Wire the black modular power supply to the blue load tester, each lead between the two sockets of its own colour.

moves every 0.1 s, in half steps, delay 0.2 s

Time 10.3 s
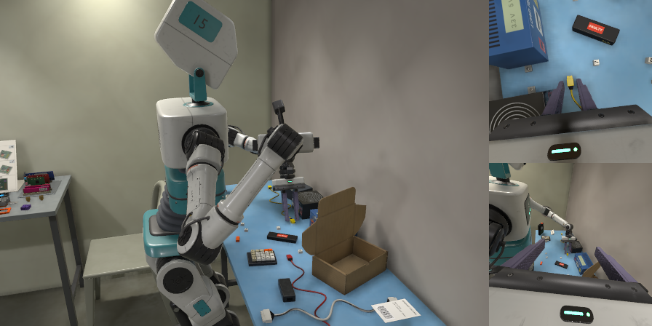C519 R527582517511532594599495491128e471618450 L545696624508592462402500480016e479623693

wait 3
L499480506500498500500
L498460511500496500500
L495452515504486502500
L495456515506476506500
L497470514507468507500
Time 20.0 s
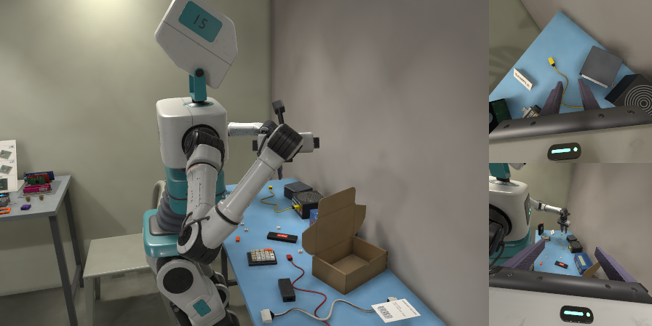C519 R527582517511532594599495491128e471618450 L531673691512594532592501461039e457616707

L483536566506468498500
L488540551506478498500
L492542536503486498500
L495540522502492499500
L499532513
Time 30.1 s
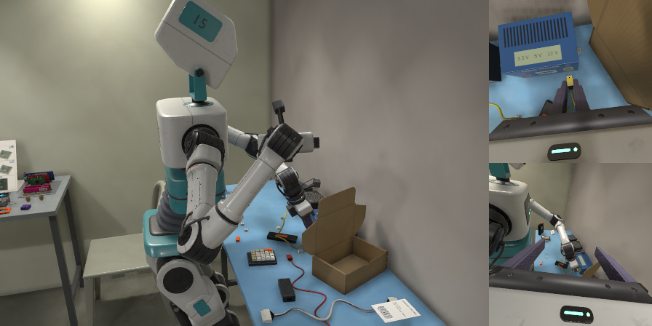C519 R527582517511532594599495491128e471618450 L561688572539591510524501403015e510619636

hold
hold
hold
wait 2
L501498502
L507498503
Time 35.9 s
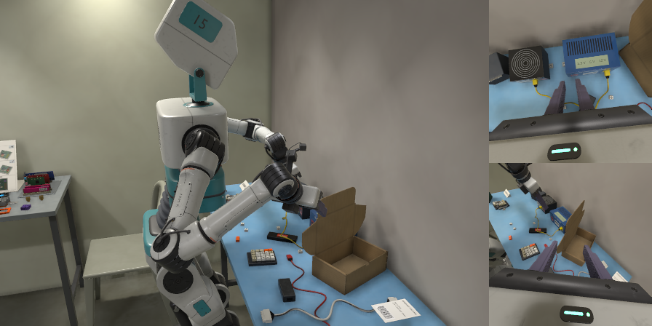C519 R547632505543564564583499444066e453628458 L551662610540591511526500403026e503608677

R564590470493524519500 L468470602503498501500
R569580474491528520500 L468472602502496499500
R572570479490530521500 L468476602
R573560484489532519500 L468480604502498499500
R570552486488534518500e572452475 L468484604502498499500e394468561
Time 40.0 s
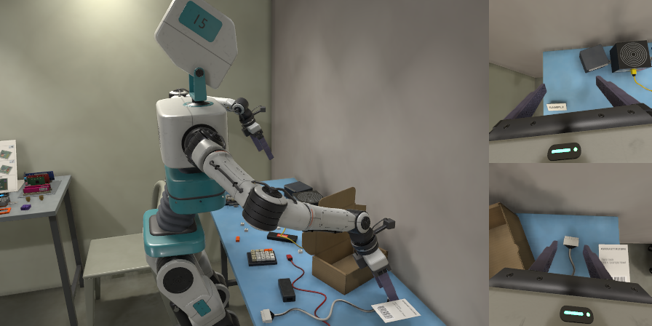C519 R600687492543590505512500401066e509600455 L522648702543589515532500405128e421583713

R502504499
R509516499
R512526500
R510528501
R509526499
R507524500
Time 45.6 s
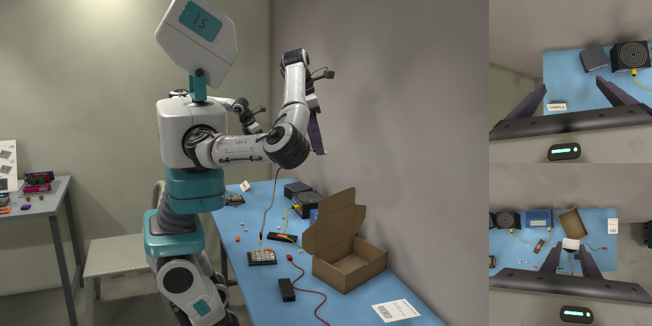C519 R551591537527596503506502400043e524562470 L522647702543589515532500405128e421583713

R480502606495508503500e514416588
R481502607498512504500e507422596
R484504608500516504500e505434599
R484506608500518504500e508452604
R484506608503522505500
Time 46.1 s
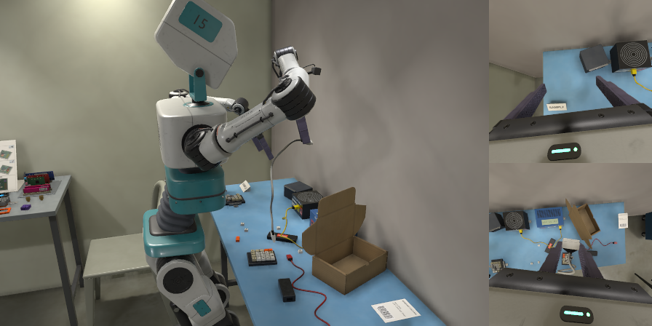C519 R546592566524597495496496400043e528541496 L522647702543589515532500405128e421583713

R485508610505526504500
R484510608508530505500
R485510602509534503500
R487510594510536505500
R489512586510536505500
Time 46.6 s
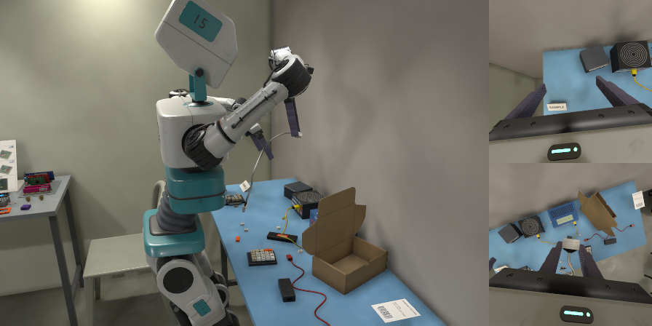C519 R542594595518598493470498405043e529535525 L522648702543589515532500405128e421583713

R491512578510534505500
R492512572510534505500
R494516568510536505500
R493520566509536506500
R494528564507536507500
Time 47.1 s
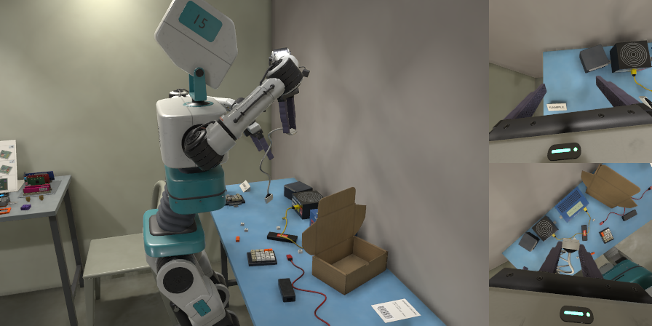C519 R540597616511599496440504420043e527538544 L522647702543589515532500405128e421583713

R497538554503536508500
R500558533499532510500
R504578507495524510500
R509586470491510508500
R512586445490494507500
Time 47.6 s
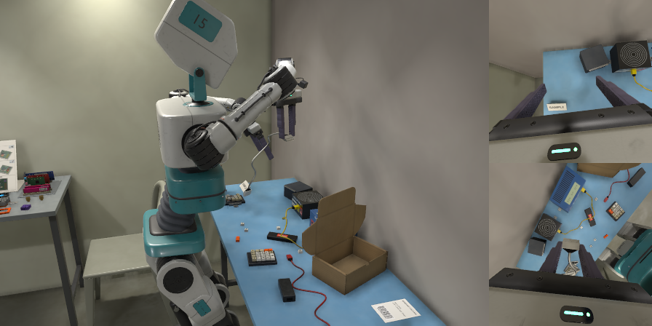C519 R539611627502600494418498442043e527547557 L522648702543589515532500405128e421583713

R515586435492480503500
R515588435496472500500
R517584441498468497500e536530448
R517578449501464494500
R515570457503462491500
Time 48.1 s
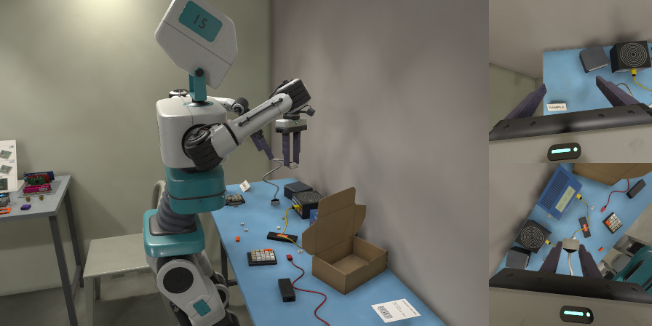C519 R543635611502599488430493429043e537554545 L522648702543589515532500405128e421583713

R513564461503464491500
R512560466502464489500
R511558469502464489500
R512554471504466488500
R513552472504466488500
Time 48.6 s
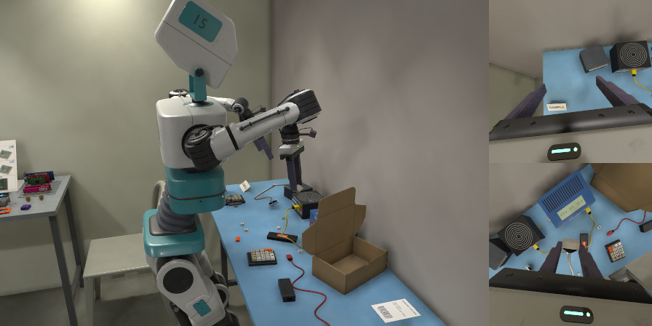C519 R547653601515599494458500409043e542559535 L522648702543589515532500405128e421583713

R511550474501464487500
R511550474500466486500
R511550474499466484500
R511550474499466484500
R511550474497466485500
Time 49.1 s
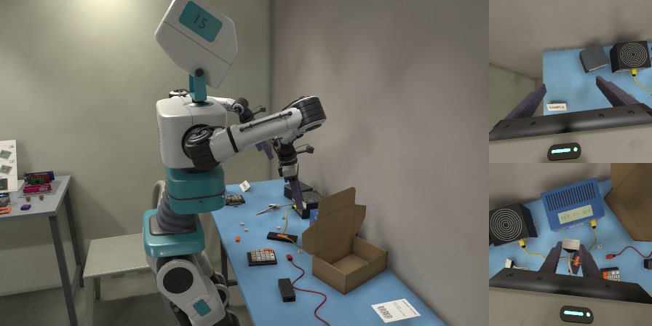C519 R550667593529596502490505401043e544563529 L522648702543589515532500405128e421583713

R511552474496468483500
R514550477496470483500e510538489
R514548481497474485500e512558478
R518546488498482489500e512566471
R522542498498490494500e508564476
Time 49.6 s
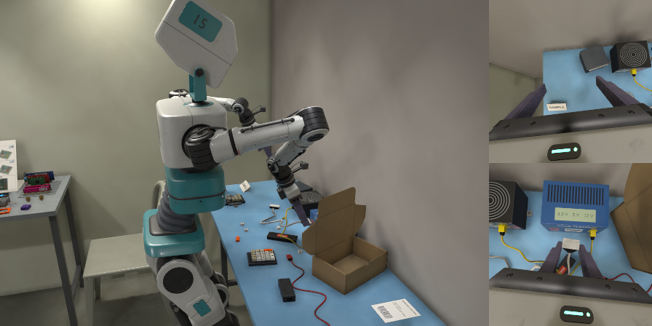C519 R553681587541591509520501402043e546573525 L522648702543589515532500405128e421583713

R529528505e504550481
R530516507
R519506504
hold
hold
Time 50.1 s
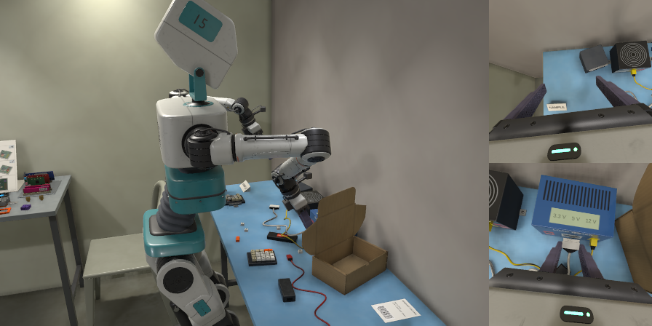C519 R560688587543590510524500403043e547583521 L522647702543589515532500405128e421583713

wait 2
R504500502
R509500503500498500500
R510500505
R511500502
R512500504
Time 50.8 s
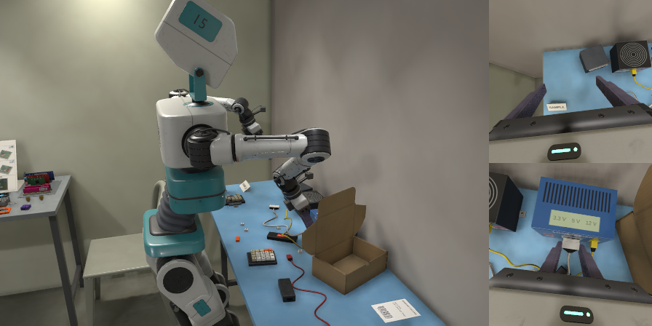C519 R561688588543590511525500403043e547583521 L522648702543589515532500405128e421583713

R514498503
R519498504502500496500
R523498506
R526498507503502493500
R526496507502500492500
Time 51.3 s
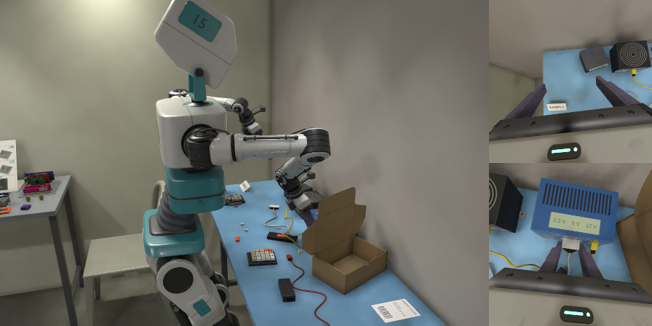C519 R562688588542590511525500403043e547583521 L522647702543589515532500405128e421583713

R527496509
R532496508502498492500
R537496509
R543494511502498489500
R546494513504498488500
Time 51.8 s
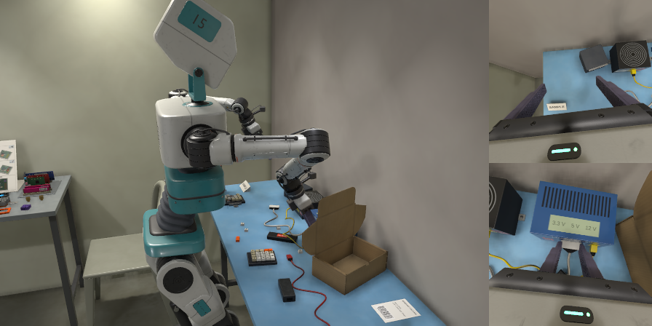C519 R563688588543590511524500403043e547584521 L522647702543589515532500405128e421583713

R552494514503498486500
R557494515e500498507
R563494516505498485500e499498510
R503504501500500500500e501502497
hold
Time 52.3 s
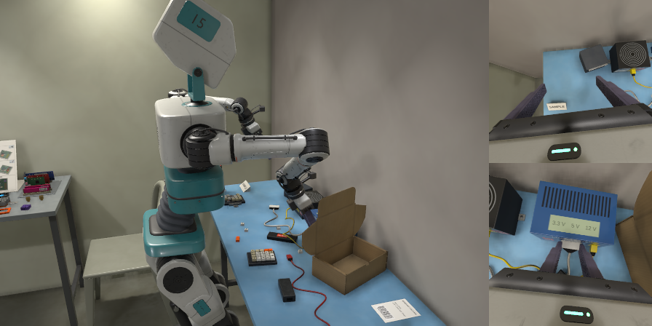C519 R563688588542590510524500403043e547583522 L522647702543589515532500405128e421583713

R504504502
hold
hold
hold
R498504501
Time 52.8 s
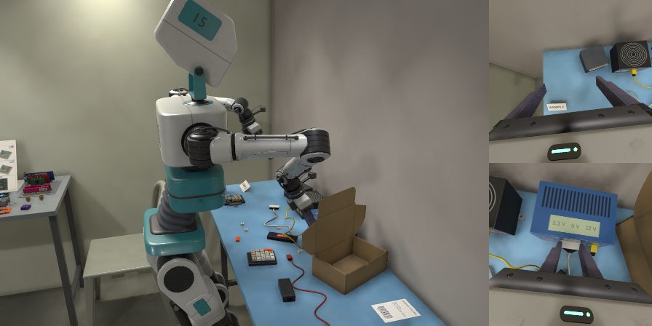C519 R563688588542590510524500403043e547584522 L522648702543589515532500405128e421582713

R493504500
R492504498
hold
hold
R500500500500500500500
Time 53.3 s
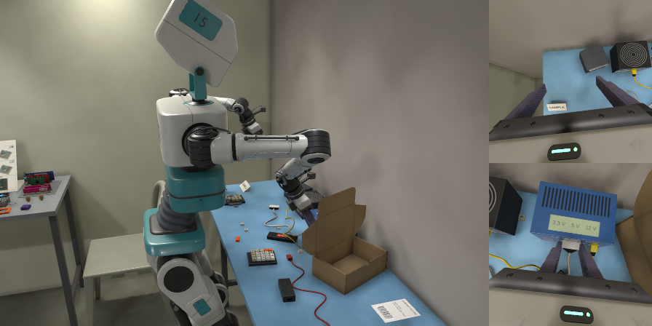C519 R563688588544589511524500403043e547584521 L522647702543589515532500405128e421582713

hold
hold
hold
R500500500500500500511
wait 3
R494494499 L500500496500498500460
R485478495499500503500 L502502484498492501460
R477466491498496504485 L503502472495484503460
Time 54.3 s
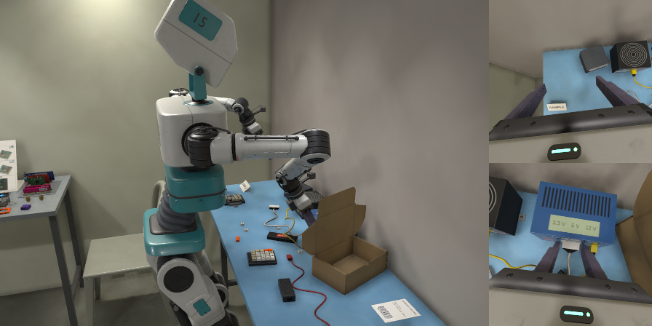C519 R563688588543589511524500403054e547584521 L522647702543589515532500405128e421582713

R474464481493484504500 L505502456494474506500
R472470475488474503500 L506504446494468506460
R474484471486470504500e496464483 L507508441494464506475
R475496469484466505500e496476483 L507514441494464506500
R475502469484464505500e498496471 L509518440494464506500
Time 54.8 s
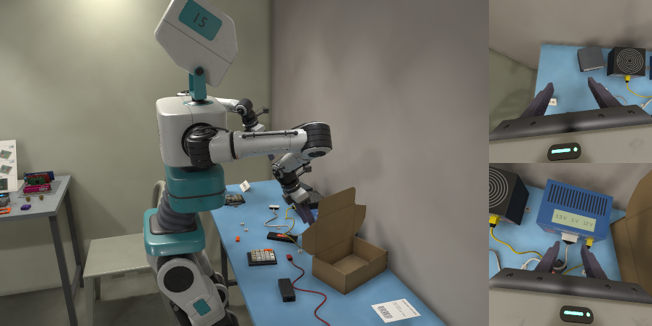C519 R556680584540591511538495407040e547575516 L523648691536591519552498414088e436587715

R475504469484464505500e497502473 L507524441496462505500
R473504472485466507500e497504473 L507530441498462504500
R472502475485466507500e497506473 L506538439498462504500
R468500476484464505500e497500485 L506546439497462502500
R466500477484464505500e498486497 L507552441498462501500
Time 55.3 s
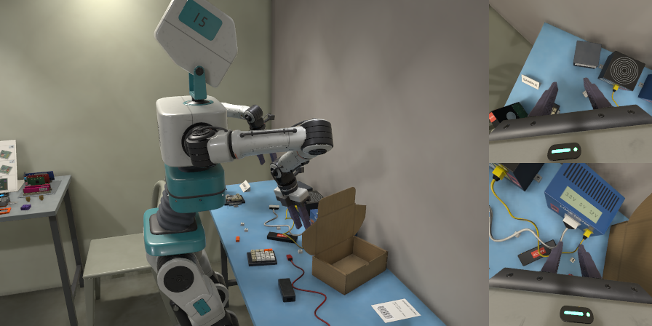C519 R550680577532594510563486424039e546574510 L525654677525593526576498435067e456594713

R467498478485466507500e497494492 L507560441501462502500
R468498480485466507500e499506487 L509564440501464502500
R467500478487466509500e499502491 L507570441501464502500e569534448
R469500477487466509500 L503572450503468501500e554526455
R475498476488464510500e496496476 L505564468502478499500
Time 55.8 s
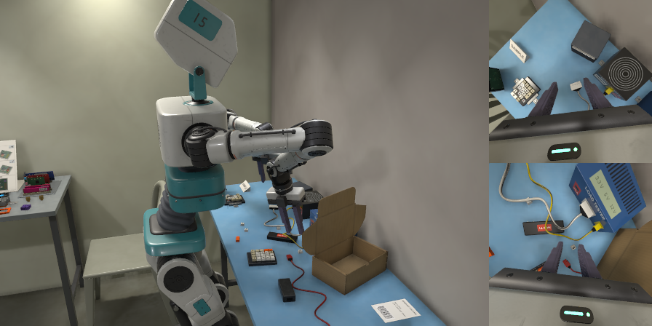C519 R540680570523597505587482454039e545574506 L527670658511594533595500468067e481608699

R479498471490464511500e494506461 L502556484502488499500
R484500465494464513500e488506453 L502546496500494500500
R490500463497464514500e484510442 L501534502
R498502461499464513500e478518433 L502516503499500498500
R502508458501464513500e474524434 L500504500
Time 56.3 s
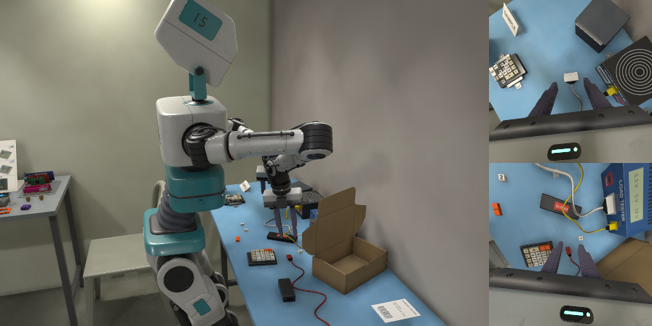C519 R534680562512599503599489487039e543575496 L528686653505593536599501483067e486614692

R502520463501468513500e477524443
R502532470502474511500e483528463
R501540483500484504500e491538479
R500534493499494503500e497536492
R502518499e497520499
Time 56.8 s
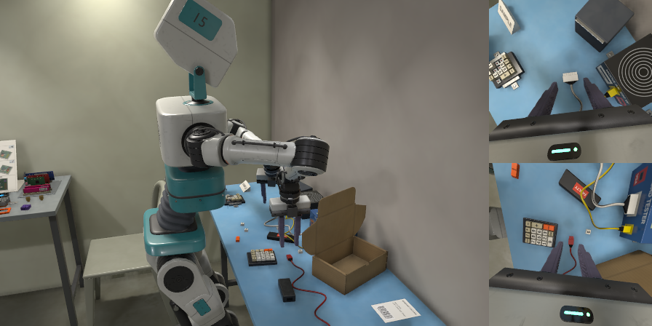C519 R534685553499600506599500516039e537582483 L528687653506593535599500483067e485615693

R500504500
hold
hold
hold
L502512506
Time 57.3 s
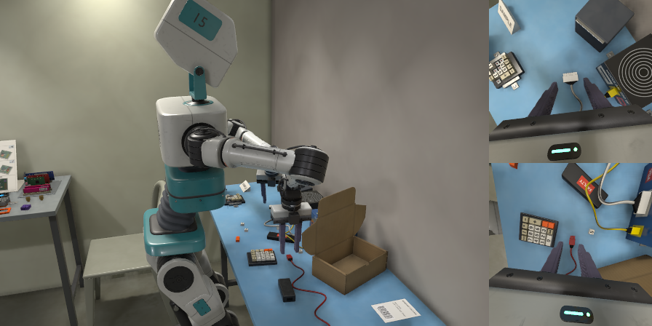C519 R534688552499600506599500517039e537585483 L528687653506593535599500483067e485615693

L503524512500502500500
L501530513
L501528509
L502524506
L502522503
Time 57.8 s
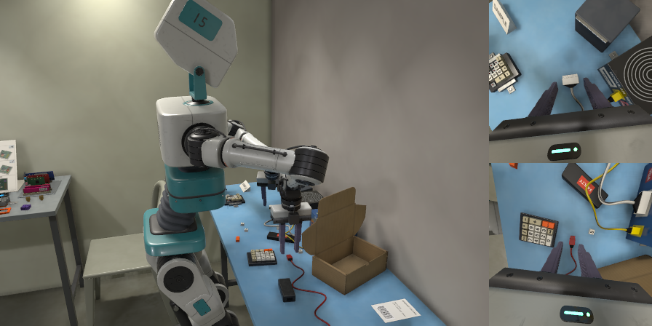C519 R534688552499600506599500517039e537585483 L528693655506593535598500482067e484616693

L501514502
L500504500
hold
L500498500500500500460
L500500500500500500460
L500500500500500500460
hold
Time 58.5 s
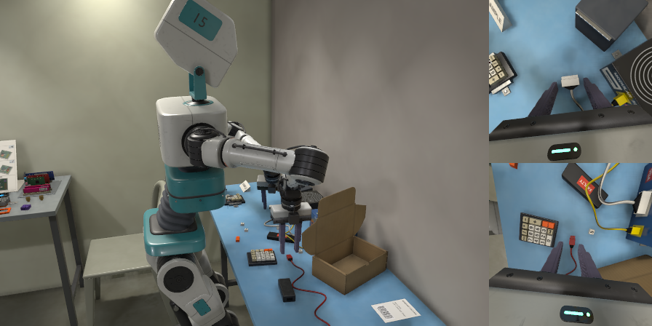C519 R534688552499600506599500517039e537585483 L528696656506593535598500482067e483617693

hold
L500500500500500500460
L500500500500500500490
L500500500500500500490
L500500500500500500490
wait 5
L500480496
L500460493500502500500
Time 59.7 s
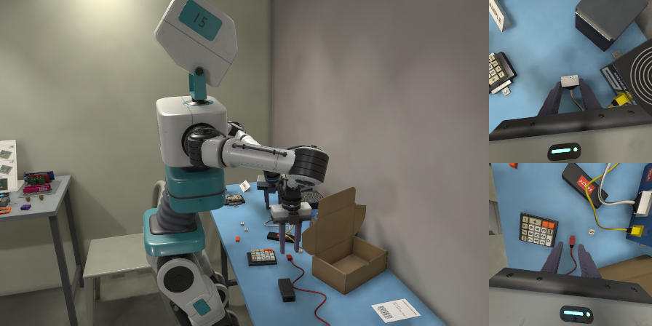C519 R534688552499600506599500517039e537585483 L528696656506593535598500482043e483617693

L504446495498512501500
L510442501497524502500
L513448508497532502500
L515462512497536502500
L515472509498538501500
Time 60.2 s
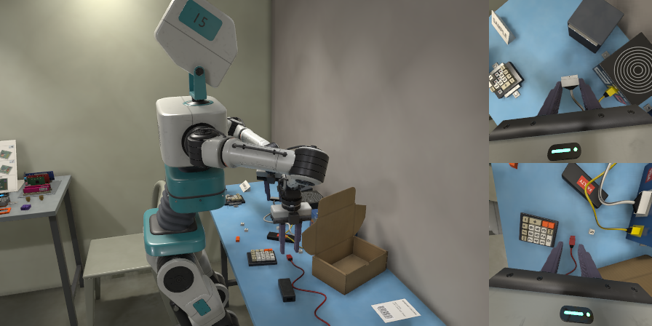C519 R534688552499600506599500517039e537585483 L530683655511594532594500467043e483611697

L515478505498538501500
L512486500498538501500e484476520
L511492498498538501500e486478516
L507498493500538500500
L507502488500538500500
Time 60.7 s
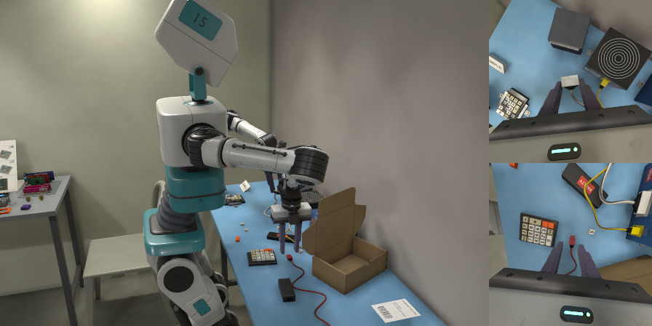C519 R534688552499600506599500517039e537585483 L534678656520595525577500436043e479605702

L507506486499538498500
L506508484499538498500
L505510482501538497500
L508512483502538496500
L510516482501536497500
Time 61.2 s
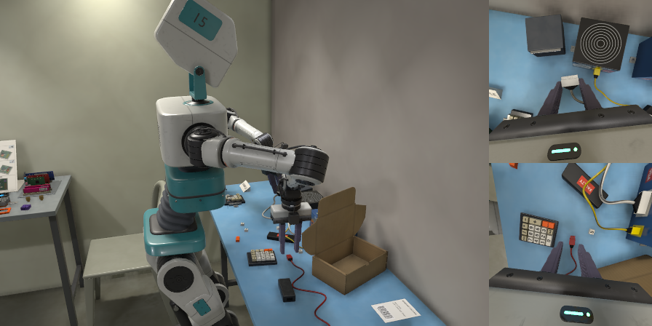C519 R534688552499600506599500517039e537585483 L536679652529594516549500413043e476604704

L512522482501534497500
L518528491501526497500
L522534498501516497500
L528528503e513504491
L530516507
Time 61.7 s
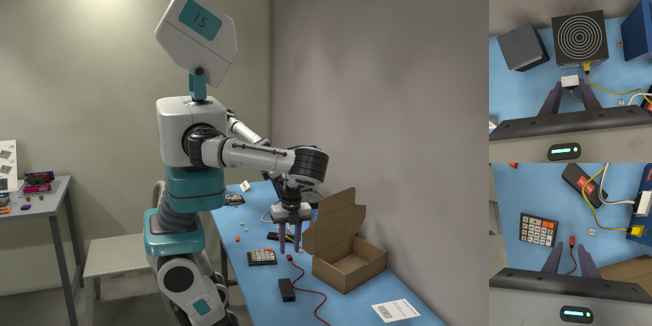C519 R534688552499600506599500517039e537585483 L540686649535593508524500403043e475606704

L519506504
hold
hold
hold
L501500502
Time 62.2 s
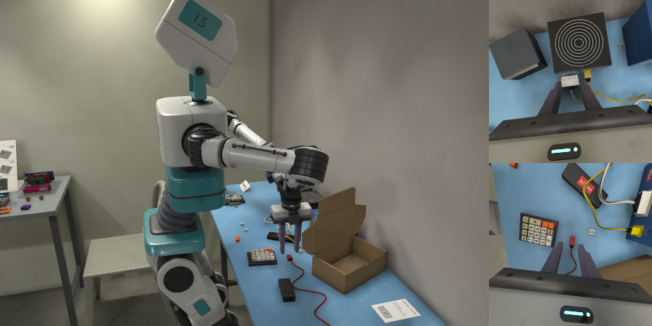C519 R534688552499600506599500517039e537585483 L544688650535593508524500403043e477606702

L507500503501500502500
L511498502
L511498502
L511500502502500499500
L514500503501500497500
L517498504
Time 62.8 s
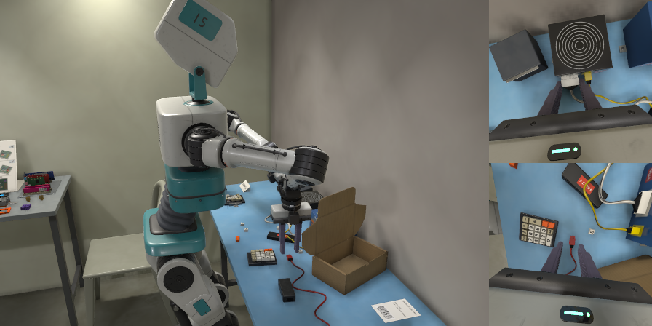C519 R534688552499600506599500517039e537585483 L546688650534594509524500403043e478606702

L520498506501500494500
L526498507
L529498508502500492500
L532498508
L532496508502500492500
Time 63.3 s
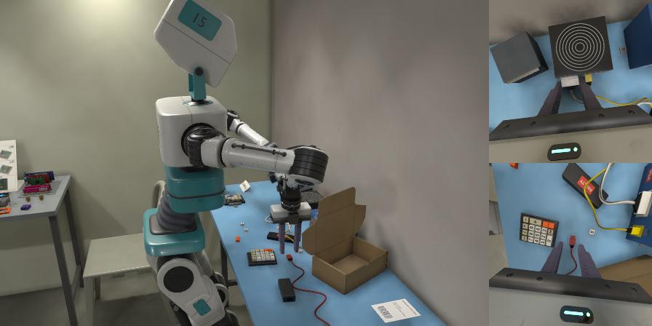C519 R534688552499600506599500517039e537585483 L546688651534594509524501403043e479606701

L534496509502500489500
L540496510
L545494511501500487500
L550494511503500486500
L554494513
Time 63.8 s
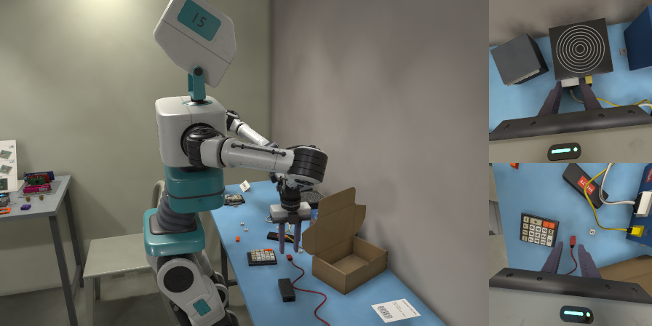C519 R534688552499600506599500517039e537585483 L547688651534593509524501403043e479606701

L503504501500500500500
hold
hold
hold
L506504501
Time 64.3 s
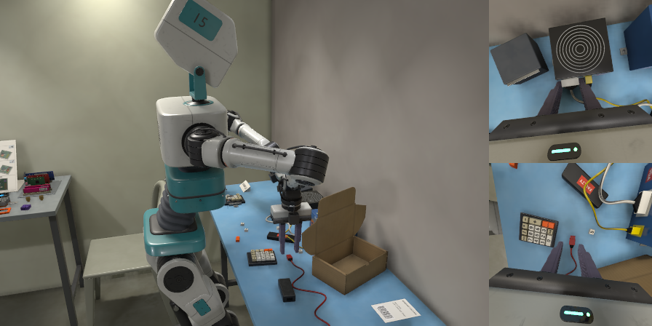C519 R534688552499600506599500517039e537585483 L547688651534594509524501403043e479606701

hold
hold
L500504500
L493504497
L491504497
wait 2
